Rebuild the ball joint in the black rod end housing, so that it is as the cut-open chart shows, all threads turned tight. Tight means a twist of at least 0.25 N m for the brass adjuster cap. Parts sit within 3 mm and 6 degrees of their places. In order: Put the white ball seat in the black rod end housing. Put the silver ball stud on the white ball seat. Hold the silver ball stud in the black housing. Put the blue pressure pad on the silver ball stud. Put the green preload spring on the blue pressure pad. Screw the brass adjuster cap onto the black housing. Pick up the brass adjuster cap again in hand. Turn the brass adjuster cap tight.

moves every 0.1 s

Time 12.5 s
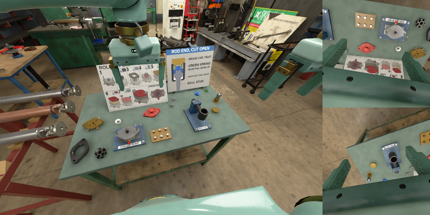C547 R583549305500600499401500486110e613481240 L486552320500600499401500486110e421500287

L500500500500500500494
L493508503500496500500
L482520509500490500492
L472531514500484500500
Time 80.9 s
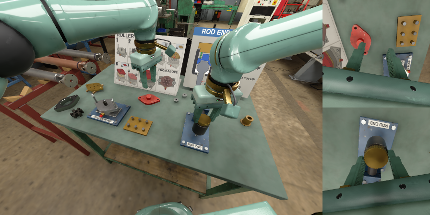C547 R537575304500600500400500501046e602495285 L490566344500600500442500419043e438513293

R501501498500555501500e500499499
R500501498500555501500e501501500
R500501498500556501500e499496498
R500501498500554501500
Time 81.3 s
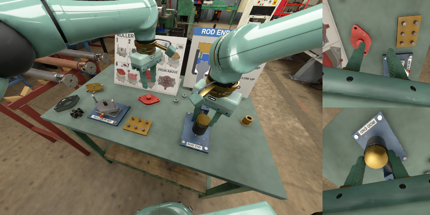C547 R537576304501600500431501573046e601493285 L489567344500600500442500419043e438513293

R500501498501544501500e493486492
R500501499501532501500
R500501499501518501500
hold
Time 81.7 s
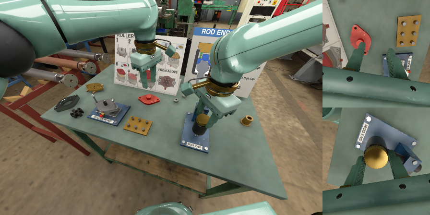C547 R537576304500600500465501594046e598488282 L490566344500600500442500419043e438513293

hold
hold
R500501499501499500510
hold
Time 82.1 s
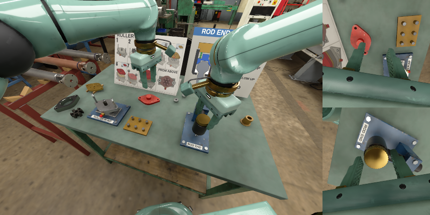C547 R537576304501600500465501594056e598488282 L490566344500600500442500419043e438513293

hold
hold
R500499499500488501500
R500499499500467500500e510515507
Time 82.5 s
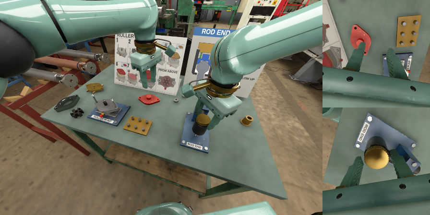C547 R537576304500600500454500589056e599489282 L490566344500600500442500419043e438513293

R500499500500451500500
R500500500500445499500e511522511
R500500500500444499500
R500500499500444499500e509520509
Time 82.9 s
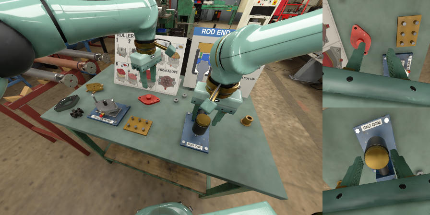C547 R537576304500600500405500530056e603497286 L490566344500600500442500419043e438512293

R500499499500445500500
R500500499500445500500e506520508
R500500500500445499500
R500500500500444499500e504519508
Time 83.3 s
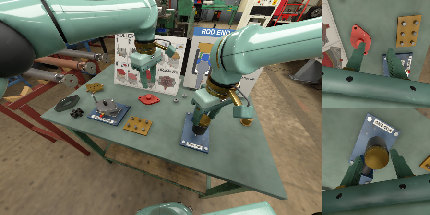C547 R537576304500600500412500453056e606505289 L489567344500600500442500419043e438513293

R500499499500445499500
R500500499500445500500e504518506
R500500499500445500500
R500500500500445499500
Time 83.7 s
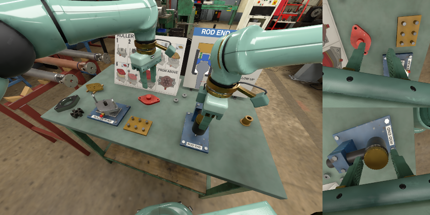C547 R537576304500600500472500404056e608512292 L489567344500600500442500419043e438513293

R500499500500444499500e499501501
R499499499500444499500
R500499499500445500500e500499499
R500500499500445500500e500498499
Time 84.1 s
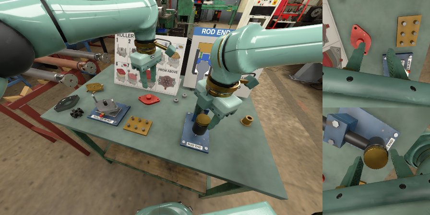C547 R537575304500600500549500413056e608513292 L490566344500600500442500419043e438512293

R500500500500444500500
R500500499500444499500e500501501
R500500499500445500500e500498499
R500499499501445500500
